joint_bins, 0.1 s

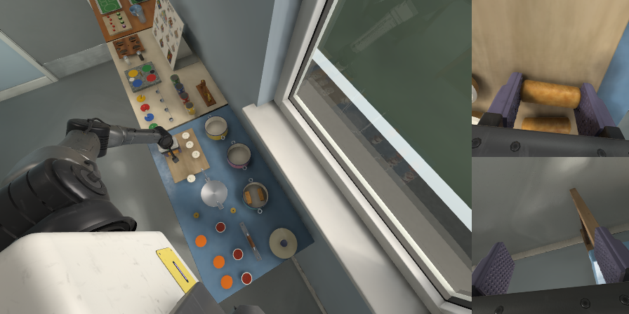R joints -36 29 -95 92 -41 -72 135, -290 -110 142, 0 0 -100, 42 91 0, 94. L joints -1 54 -49 59 71 -34 63, 229 569 26, 0 0 -100, -92 39 0, 61. Torso joints 654. Base. Head 46 69. Camera 199 40 977, 25 26 -93, 72 -69 0

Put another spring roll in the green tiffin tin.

128 127 128 128 128 128 128 255 123 139 129 147 122 125 143 166 128 128 128 128 128 128
